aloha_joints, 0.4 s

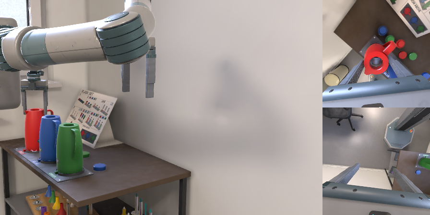R joints 107 76 -83 132 -71 104 -122, 397 -389 446, 0 0 -100, 0 100 0, 128. L joints 102 95 -118 116 82 -76 -103, 381 578 209, 0 0 -100, 82 -57 0, 93. Torso joints 814. Base. Camera -244 -1421 626, 57 80 -19, 82 -58 2
[1.776, 1.661, -2.052, 2.020, 1.430, -1.328, -1.794, 0.72, 1.866, 1.326, -1.456, 2.297, -1.245, 1.822, -2.127, 1.00, 0.814, 0.000, 0.000, 0.000]

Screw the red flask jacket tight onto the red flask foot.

[1.719, 1.656, -2.010, 2.018, 1.430, -1.313, -2.654, 0.65, 1.866, 1.325, -1.455, 2.296, -1.245, 1.822, -2.127, 1.00, 0.814, 0.000, 0.000, 0.000]
